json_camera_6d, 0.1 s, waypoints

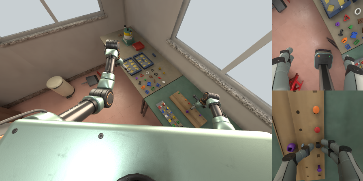R 532 154 844, 5 44 90, 85 -49 20, 18, tips 0 -18 146, 12 17 147, -12 17 147. L -137 -156 750, 0 47 88, 100 5 -2, 126, tips 0 75 145, 12 -74 147, -12 -74 147. Base. Camera 852, 0 -47 -88
{"right": {"position": [0.532, 0.154, 0.844], "rotation": [-0.531, -0.749, 0.397, 0.846, -0.495, 0.199], "gripper": 0.018, "thumb": [0.000, -0.018, 0.146], "index": [0.012, 0.017, 0.147], "middle": [-0.012, 0.017, 0.147]}, "left": {"position": [-0.137, -0.156, 0.750], "rotation": [0.051, -0.882, 0.468, 0.999, 0.045, -0.024], "gripper": 0.126, "thumb": [0.000, 0.075, 0.145], "index": [0.012, -0.074, 0.147], "middle": [-0.012, -0.074, 0.147]}, "base": [0.000, 0.000, 0.000]}

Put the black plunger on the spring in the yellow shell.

{"right": {"position": [0.532, 0.154, 0.844], "rotation": [-0.531, -0.749, 0.396, 0.846, -0.495, 0.198], "gripper": 0.016, "thumb": [0.000, -0.015, 0.146], "index": [0.012, 0.014, 0.147], "middle": [-0.012, 0.015, 0.147]}, "left": {"position": [-0.138, -0.156, 0.751], "rotation": [0.051, -0.883, 0.467, 0.999, 0.045, -0.025], "gripper": 0.126, "thumb": [0.000, 0.075, 0.145], "index": [0.012, -0.074, 0.147], "middle": [-0.012, -0.074, 0.147]}, "base": [0.000, 0.000, 0.000]}
